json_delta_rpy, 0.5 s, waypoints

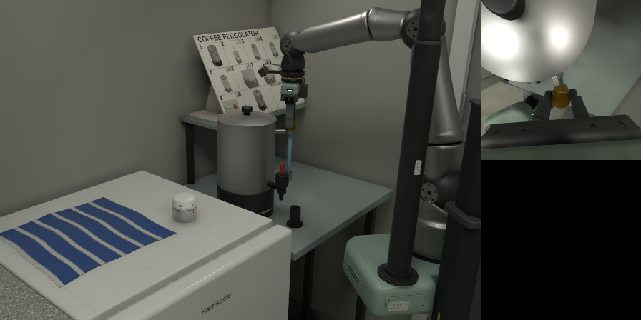R 405 294 280, 0 0 -100, 93 -37 0, 31. Base. Camera -1017 660 686, 93 -14 -34, -15 -99 1

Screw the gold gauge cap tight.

{"arm": {"position": {"x": -0.6, "y": -0.1, "z": -0.1}, "rotation": {"roll": 0.0, "pitch": 0.0, "yaw": -0.6}, "grip": 0.55}}
